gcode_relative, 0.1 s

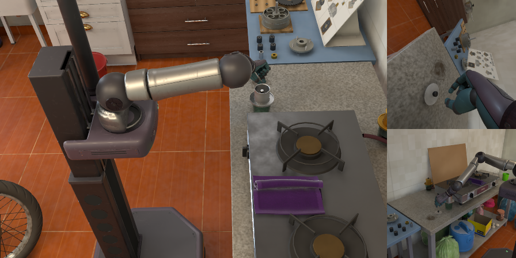R 543 407 73, 53 -9 -85, 16 99 0, 5, tips 15 33 124, 15 62 125, 6 43 74, -10 40 66, -22 39 59. Base. Camera 371 -924 1187, -7 70 -72, 100 2 -8

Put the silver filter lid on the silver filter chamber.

G91 G1 X0.0 Y0.0 Z0.0 A0.0 B0.0 C0.0 S4.7
